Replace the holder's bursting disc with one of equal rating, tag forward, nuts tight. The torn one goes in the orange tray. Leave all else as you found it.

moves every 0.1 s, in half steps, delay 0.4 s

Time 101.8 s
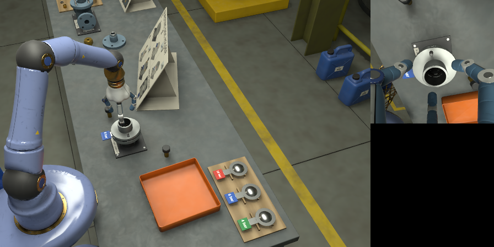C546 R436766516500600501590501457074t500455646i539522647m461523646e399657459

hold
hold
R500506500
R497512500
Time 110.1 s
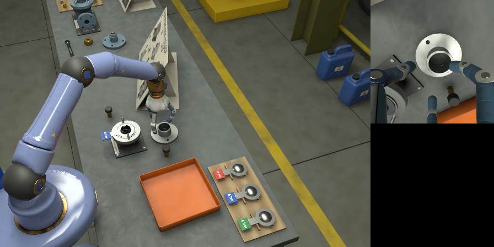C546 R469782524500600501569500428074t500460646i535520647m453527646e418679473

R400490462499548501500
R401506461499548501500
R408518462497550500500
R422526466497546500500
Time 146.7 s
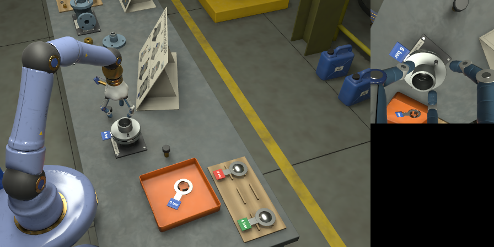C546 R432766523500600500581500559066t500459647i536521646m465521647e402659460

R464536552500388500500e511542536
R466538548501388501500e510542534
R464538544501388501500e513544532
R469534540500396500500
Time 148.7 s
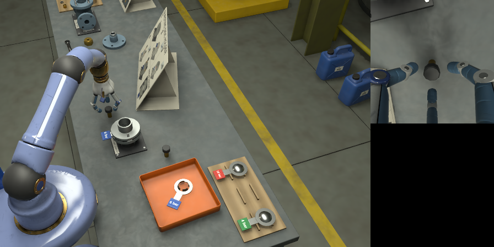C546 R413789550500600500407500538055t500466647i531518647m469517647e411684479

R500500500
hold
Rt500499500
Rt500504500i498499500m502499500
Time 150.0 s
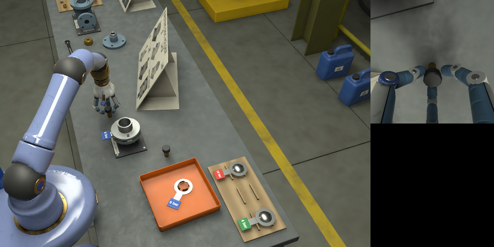C546 R413792550500600500407500538032t500479647i521513646m478513647e411687481

Rt500518491i480489489m520489489
Rt500518491i479488488m521488488
hold
hold
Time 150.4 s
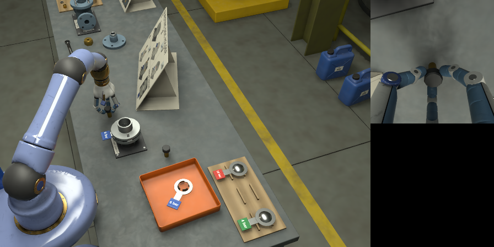C546 R413792550500600500407500538028t500480647i520511647m480511647e411687480

R500490500499492501500
R501478499499478501500
R505462493501460501500
R511448485501444501500
R524438470499430501500
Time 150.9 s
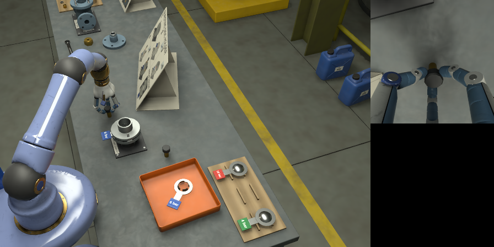C546 R413792550500600500407500537026t500482646i519511646m481511646e411687481

R533434456499422501500
R542432445499418501500
R546434438500416500500
R548438437499418501500
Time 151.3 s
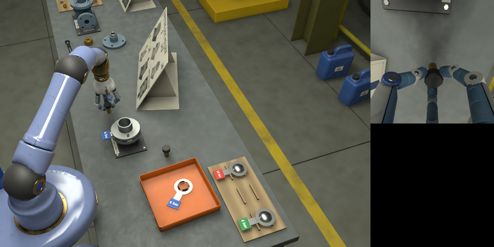C546 R415783548499600501400499505026t500482646i519511646m481511646e414682477

R546442438499420501500
R543450444497426500500
R534460452497434500500
R525472466499452501500
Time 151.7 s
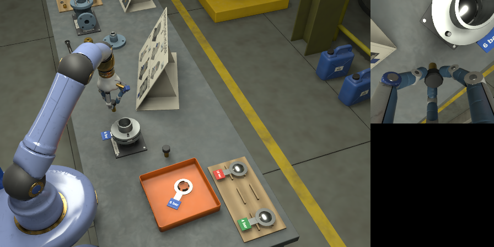C546 R425767535500600501420500440025t500482646i519511646m481511646e424669461

R516482479499470501500
R507492490499486501500
hold
hold
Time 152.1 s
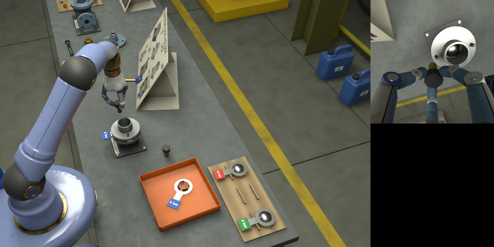C546 R432759525500600501453501412025t500482646i519511646m481511646e428664451

hold
R500504500
R500508500t500516492i479489489
R500516500
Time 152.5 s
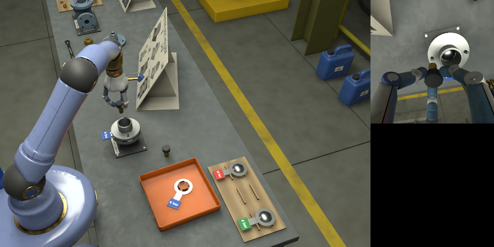C546 R434758523499600501462500408025t500482646i519511646m481511646e429663448

R500524500
R500528500
R499528501
R500524500
R500518500
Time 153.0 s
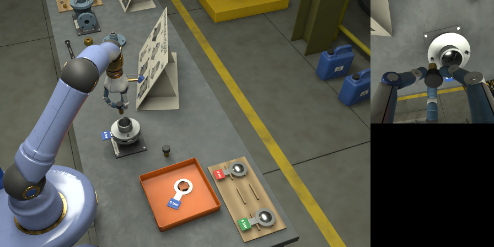C546 R434761523499600500461500408025t500482646i519511646m481511646e430664449

R500512500
R499510499
R500506500
R500504500
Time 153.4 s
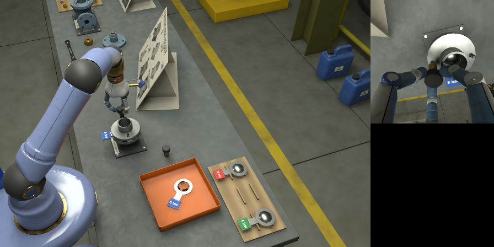C546 R434766524499600500461500408025t500482646i519511646m481511646e431666451

hold
hold
R499500499500546500500
R499500499500592500500
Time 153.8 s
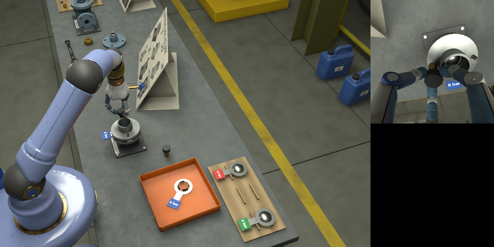C546 R434768524499600500461500408025t500482646i519511646m481511646e431667452

R499500499500612497500
R499500499500614497500
R499500499500614500500
R499498499500612500500
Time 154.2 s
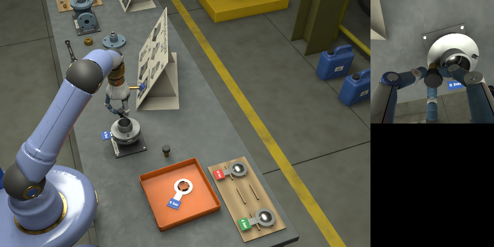C546 R434769524499600500450500413025t500482646i519510646m481511646e431667452

R499500501501612499500e464488514
R499500501501614499500
R499498501500614500500i478491489
R499500501500614500500
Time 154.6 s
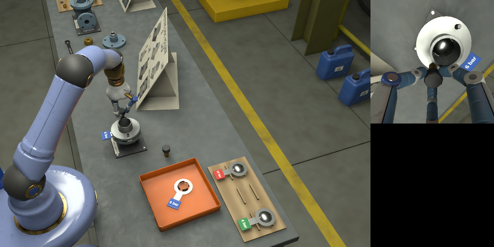C546 R434769523499600500402500478025t500481646i519510646m481511646e424664454

R500500503499614499500
R500498503500614497500
R501498504501612499500
R501500504501612499500
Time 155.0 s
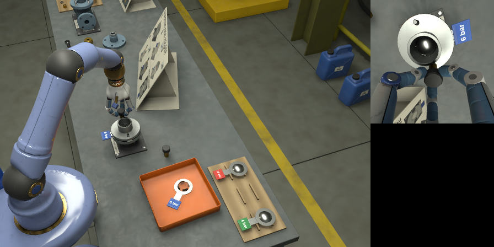C546 R434769523499600500418499558025t500481646i519510646m481511646e418662456

R501500504500612500500
R501498504500614500500
R503498503499614499500
R503500503500614497500
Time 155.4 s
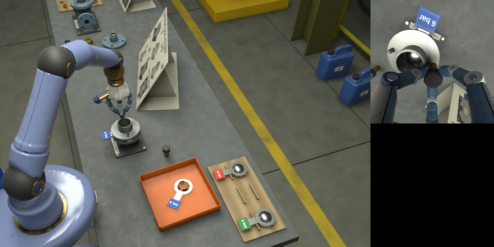C546 R434769523499600500489500599025t500481647i519510646m481510646e412661459

R504500502500612497500
R504498502501612499500i479493489m520489489e468506516
R504498502500614500500
R504500502500614500500
